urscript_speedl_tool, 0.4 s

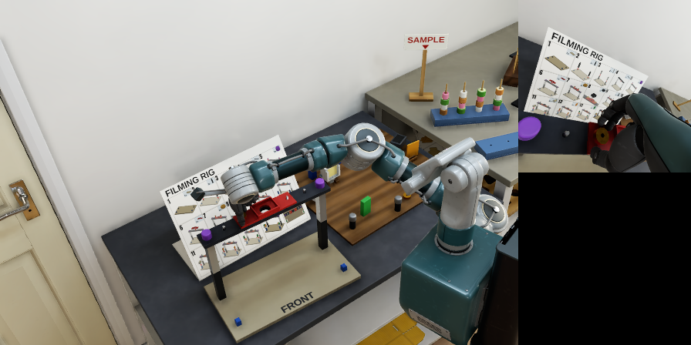R -160 1032 1072, 1 100 0, -10 0 100, 33, tips 16 22 124, 24 71 125, 6 70 125, -10 41 61, -22 40 55. Base. Camera 2085, -7 64 77, 99 11 0

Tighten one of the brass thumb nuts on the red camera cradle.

speedl(in_tool([-0.001, -0.001, -0.002, 0.01, 0.00, -1.49]), a=5)
rq_move(169)
set_thumb([0.000, 0.000, 0.002])
set_index([0.000, 0.000, 0.000])
set_middle([0.000, 0.000, 0.000])
set_ring([0.000, -0.004, 0.010])
set_little([0.000, 0.000, 0.000])
set_base([0.000, 0.000, 0.000])
